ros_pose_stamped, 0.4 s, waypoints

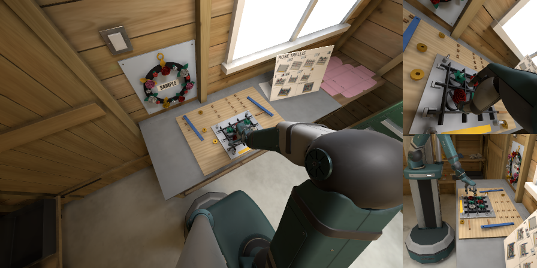R 307 439 896, 4 1 -100, 48 87 3, 29, tips 15 17 124, 15 78 126, 7 43 74. Base. Head 63 63. Camera -32 229 1585, 21 41 -89, 89 -45 0
pose: {position: {x: 0.3072, y: 0.4390, z: 0.8961}, orientation: {x: 0.250, y: 0.968, z: 0.010, w: 0.017}}
gripper: {position: 0.0288}
thumb: {thumb_x: 0.0151, thumb_y: 0.0167, thumb_z: 0.1241}
index: {index_x: 0.0147, index_y: 0.0777, index_z: 0.1255}
middle: {middle_x: 0.0066, middle_y: 0.0432, middle_z: 0.0739}
base: {forward: 0.0000, left: 0.0000, turn_left: 0.000}
head: {pan: 1.099, tilt: 1.098}

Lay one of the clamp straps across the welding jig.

pose: {position: {x: 0.3075, y: 0.4397, z: 0.9051}, orientation: {x: 0.250, y: 0.968, z: 0.008, w: 0.017}}
gripper: {position: 0.0315}
thumb: {thumb_x: 0.0151, thumb_y: 0.0127, thumb_z: 0.1246}
index: {index_x: 0.0147, index_y: 0.0822, index_z: 0.1260}
middle: {middle_x: 0.0066, middle_y: 0.0432, middle_z: 0.0741}
